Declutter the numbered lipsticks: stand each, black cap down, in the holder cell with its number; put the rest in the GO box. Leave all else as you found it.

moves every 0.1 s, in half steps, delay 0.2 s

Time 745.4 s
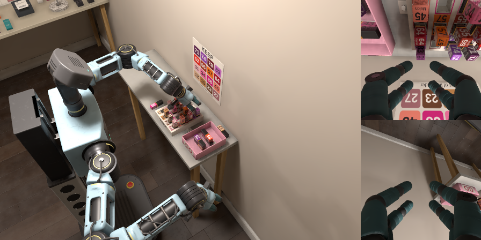C551 R515757371528588538420500560027t519478631i519521631m481521631r481479631e433722316 L505770496545585529446500584026t519521631i519479631m481479631r481521631e428729537

hold
B500501500
B504509500
B511522500
B518536500
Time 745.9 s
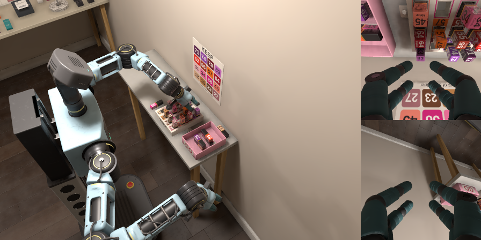C551 R516757371528588538420500560027t519478631i519521631m481521631r481479631e433722316 L504769496545585529446500584026t519521631i519479631m481479631r481521631e428729537

B522545500
B522547500
B519540500
B513527500
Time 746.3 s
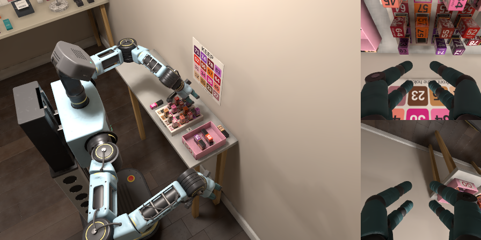C551 R516757385528588538420500560027t519478631i519521631m481521631r481479631e434722330 L504769510545585529446500584026t519521631i519479631m481479631r481521631e428729551

hold
hold
hold
hold
